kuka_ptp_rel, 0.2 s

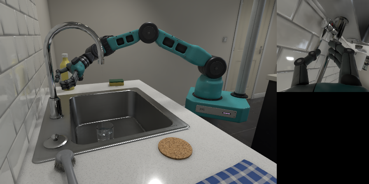R joints 66 59 58 -47 11 -140, 518 -579 1040, 86 -18 -47, -4 91 -41, 19, tips 0 -13 119, 19 20 123, 0 21 123, -19 20 123. Camera 1014 -18 1226, -88 -36 -32, -39 92 2

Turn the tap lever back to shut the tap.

PTP_REL {A1 0.83, A2 -0.45, A3 -0.23, A4 -0.80, A5 0.72, A6 0.25}
GRIP(47.4)
SET_thumb({thumb_x 0.0, thumb_y -6.6, thumb_z -1.2})
SET_index({index_x 0.0, index_y 2.4, index_z 0.0})
SET_middle({middle_x 0.0, middle_y 1.4, middle_z 0.0})
SET_ring({ring_x 0.0, ring_y 2.4, ring_z 0.0})
